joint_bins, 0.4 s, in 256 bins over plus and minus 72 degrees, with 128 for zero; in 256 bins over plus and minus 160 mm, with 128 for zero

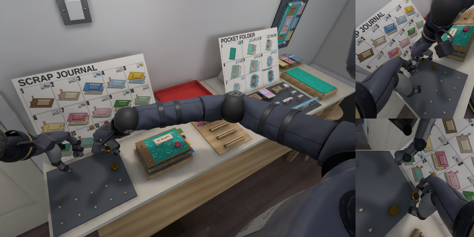R joints 75 -6 -87 69 47 -63 51, 570 186 32, 0 0 -100, 86 51 0, 11, tips 17 28 107, 19 63 108, 6 45 63, -10 43 56, -22 42 51. L joints 48 67 -39 105 91 -70 0, 507 287 123, -15 -17 -97, -83 55 3, 36, tips 15 -21 125, 24 -72 126, 7 -73 125, -10 -40 66, -21 -39 59. Torso joints 603. Base. Camera 106 206 598, 61 -39 -69, -50 -86 6

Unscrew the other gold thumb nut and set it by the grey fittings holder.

124 127 126 125 125 132 128 0 128 128 128 128 128 128 128 128 128 128 128 128 128 128 128 123 132 125 138 109 138 128 97 128 128 128 128 128 128 128 128 128 128 128 128 128 128 128 128 128 128 128
